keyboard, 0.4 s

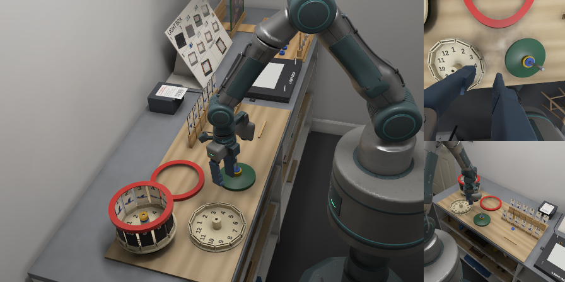R -21 1041 1043, 4 100 -1, 66 -2 75, 37. Base. Camera 1175, -5 65 76, 100 7 0

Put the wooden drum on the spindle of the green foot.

> a25 f16 s77 i1 j1
